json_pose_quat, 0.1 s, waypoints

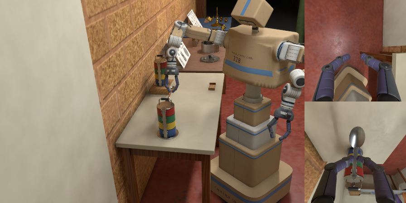R 518 -228 947, 27 24 -93, -65 76 0, 4, tips 0 -10 146, 0 11 146. L 385 437 860, 43 4 -90, 64 -71 28, 25, tips 0 21 145, 0 -20 146. Base. Camera 1558 1142 1722, -49 -75 -44, -81 58 -9
{"right": {"position": [0.518, -0.228, 0.947], "rotation": [0.172, -0.343, 0.921, 0.064], "gripper": 0.004, "thumb": [0.000, -0.010, 0.146], "index": [0.000, 0.011, 0.146]}, "left": {"position": [0.385, 0.437, 0.860], "rotation": [0.067, 0.902, 0.373, 0.208], "gripper": 0.025, "thumb": [0.000, 0.021, 0.145], "index": [0.000, -0.020, 0.146]}, "base": [0.000, 0.000, 0.000]}

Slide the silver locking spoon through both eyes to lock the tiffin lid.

{"right": {"position": [0.522, -0.225, 0.947], "rotation": [0.172, -0.342, 0.922, 0.067], "gripper": 0.000, "thumb": [0.000, 0.003, 0.140], "index": [0.000, -0.009, 0.137]}, "left": {"position": [0.385, 0.436, 0.861], "thumb": [0.000, 0.022, 0.145], "index": [0.000, -0.021, 0.146]}}
